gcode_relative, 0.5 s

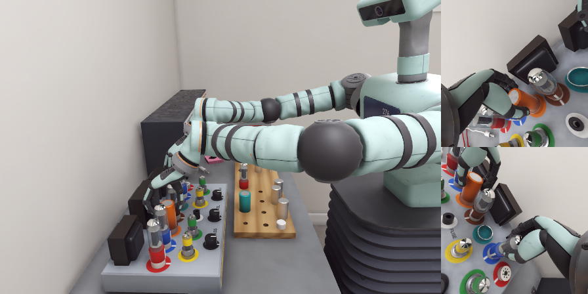R 661 -12 137, 0 2 -100, 93 38 0, 21, tips 12 21 104, 20 54 105, 3 55 105. L 667 155 125, 1 0 -100, -99 -17 -1, 44, tips 13 -11 105, 18 -67 105, 3 -67 106. Base. Camera 500 734 494, 5 -94 -35, -100 -4 -3

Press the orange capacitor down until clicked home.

T1 G91 G1 X-0.3 Y0.2 Z0.3 A0.0 B0.0 C0.0 S5.7
T2 G91 G1 X-4.4 Y-1.1 Z27.3 A0.0 B0.0 C0.0 S44.1
